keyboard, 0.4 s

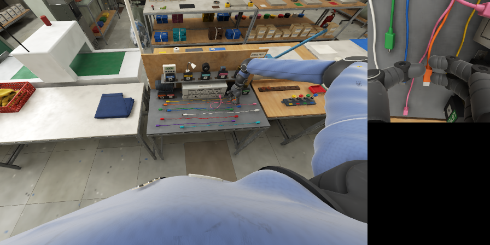R 435 838 737, 12 99 9, -23 -6 97, 5, tips 0 -16 158, 15 8 160, -15 13 159. Base. Camera 878, 0 86 52, 100 0 0

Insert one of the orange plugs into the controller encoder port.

> a66 r45 s48 q15 x5
